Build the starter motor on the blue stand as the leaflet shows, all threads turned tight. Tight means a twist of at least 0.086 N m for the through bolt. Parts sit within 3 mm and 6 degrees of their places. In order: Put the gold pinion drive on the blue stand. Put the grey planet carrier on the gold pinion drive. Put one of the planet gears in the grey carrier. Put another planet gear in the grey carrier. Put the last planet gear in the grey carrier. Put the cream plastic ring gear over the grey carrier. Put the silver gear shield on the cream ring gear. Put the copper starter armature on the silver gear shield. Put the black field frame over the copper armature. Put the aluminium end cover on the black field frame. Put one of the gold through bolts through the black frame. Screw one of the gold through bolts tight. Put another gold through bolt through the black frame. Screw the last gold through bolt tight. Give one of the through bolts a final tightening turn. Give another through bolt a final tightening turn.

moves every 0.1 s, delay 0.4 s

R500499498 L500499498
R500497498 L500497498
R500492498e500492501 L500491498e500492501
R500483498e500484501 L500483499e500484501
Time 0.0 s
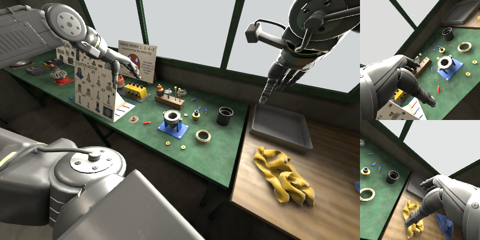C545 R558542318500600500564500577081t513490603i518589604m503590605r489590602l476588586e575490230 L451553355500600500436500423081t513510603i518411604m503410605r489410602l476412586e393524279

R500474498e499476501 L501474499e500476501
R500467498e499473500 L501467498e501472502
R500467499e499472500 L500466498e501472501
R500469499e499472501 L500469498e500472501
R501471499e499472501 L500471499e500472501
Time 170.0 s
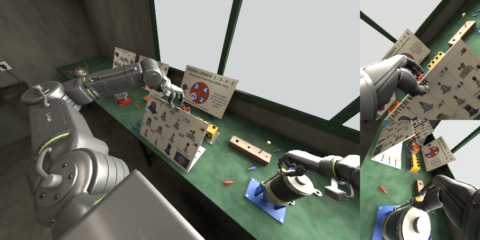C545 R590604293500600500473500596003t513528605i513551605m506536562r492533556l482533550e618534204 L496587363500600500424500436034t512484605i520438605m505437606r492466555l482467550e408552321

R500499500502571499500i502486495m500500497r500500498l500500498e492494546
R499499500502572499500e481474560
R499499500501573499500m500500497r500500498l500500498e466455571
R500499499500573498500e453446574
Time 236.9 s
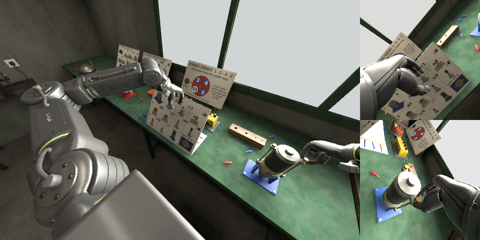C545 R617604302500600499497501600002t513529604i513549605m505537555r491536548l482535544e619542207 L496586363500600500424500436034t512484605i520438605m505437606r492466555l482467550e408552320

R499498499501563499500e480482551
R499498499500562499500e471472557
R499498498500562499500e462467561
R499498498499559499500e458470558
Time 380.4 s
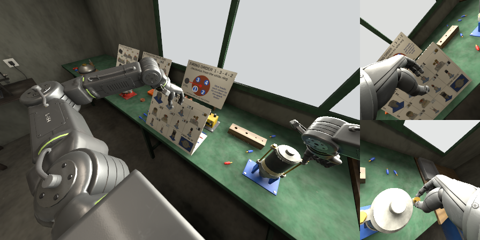C545 R617605301500600500600500504001t508530604i515550606m505538552r491536547l482535543e608528231 L496586362500600500424500436034t512484605i520438605m505437606r492466555l482467550e408552319

hold
R500499498
Rt503498500i499500500m500499504r500500503l500500502
R500499498500499500500t504498501i498500500m500498506r500499503l500499502
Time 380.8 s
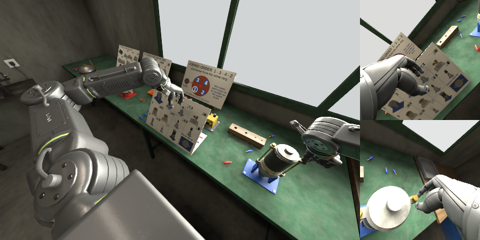C545 R617605301500600500600500504004t506528603i515551605m505538552r492535547l482535543e608528232 L496586363500600500424500436034t512484605i520438605m505437606r492466555l482467550e408552320

R500499501500493500500t504498501i498501500m500499507r500499506l501498505
R500500504500483500500t504499501m500500505l500499503
R500500503500469500500m500500502
R500500501500457500500m500500502r500500502l500500501
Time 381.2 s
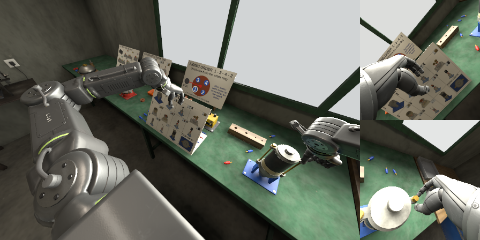C545 R617604301500600500600500504008t508525603i515554605m505537554r492534548l482535544e608528232 L496586363500600500424500436034t512484605i520438605m505437606r492466555l482467550e408552320

R500499499500448500500m500500502l500500501e523518457
R500499498501448500500r500500502
R501499498501461500500l500500501
R501499498l500500501
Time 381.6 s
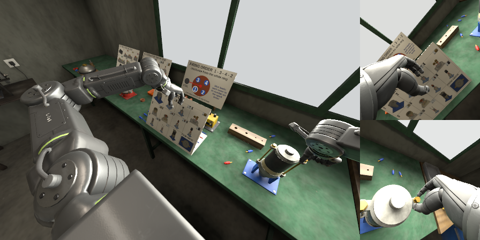C545 R617605302500600500597500525010t512523604i513555605m505536560r492534553l482533547e609528230 L496586363500600500424500436034t512484605i520438605m505437606r492466555l482467550e408552320

R500499499501491500500
Rl501500501
hold
hold
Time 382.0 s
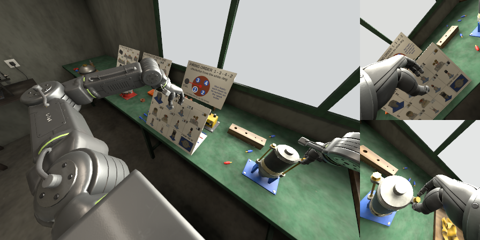C545 R617605303500600499572500569010t513523605i513555605m505536562r492533555l482533548e615533218 L496586363500600500424500436034t512484605i520438605m505437606r492466555l482467550e408552321

hold
R500488498t500494500i500506500
R501478495500499500500t500490500i500511500
R505474480500497500500
R510478463500495500500t500494500
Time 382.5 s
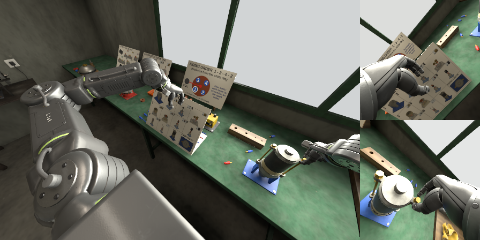C545 R617605303500600500569500572010t513523605i513555605m505536562r492533556l482533549e616534215 L496586363500600500424500436034t512484605i520438605m505437606r492466555l482467550e408552320

R515487447500494500500
R518494439500493500500e506517431
R519499436500492501500e502524427
R519501435500492501500
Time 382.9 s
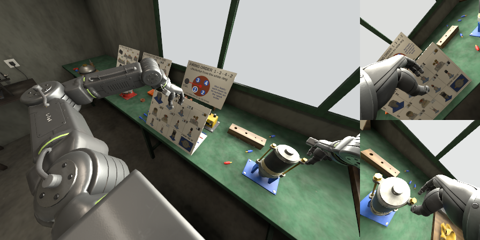C545 R617600301500600500568500573022t513516605i513564605m505536562r492533556l482533549e616532212 L496586363500600500424500436034t512484605i520438605m505437606r492466555l482467550e408552320

R519502435499492500500
R518502435499492500500
R517502436499492500500
R517502438500492500500
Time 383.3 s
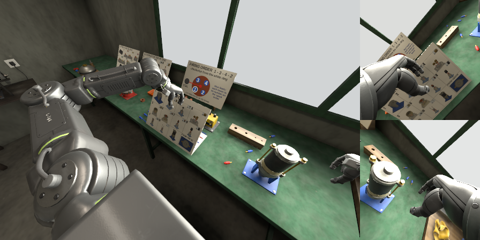C545 R623597284500600500563500578026t512513605i513566605m505536562r492533556l482533549e618535192 L496586363500600500424500436034t512484605i520438605m505437606r492466555l482467550e408552321

R515502447500494500500
R511502459499495500500
R506501475
R503500488
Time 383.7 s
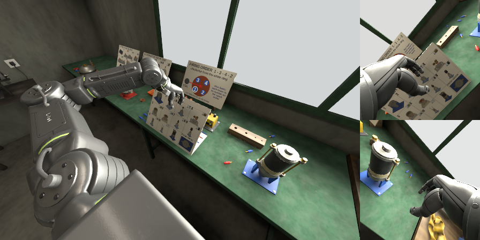C545 R629597264500600500555500583026t512513605i513566605m505536562r492533556l482533549e614545169 L496586363500600500424500436034t512484605i520438605m505437606r492466555l482467550e408552321

hold
R500499498
hold
hold
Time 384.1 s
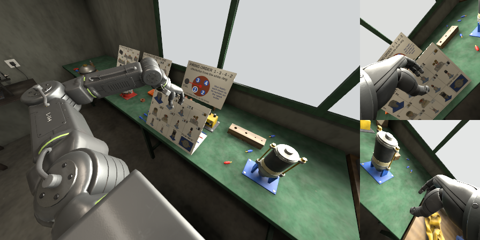C545 R633598250500600500550500587026t512513605i513566605m505536562r492533556l482533549e607553155 L496586363500600500424500436034t512484605i520438605m505437606r492466555l482467550e408552321

hold
hold
hold
hold
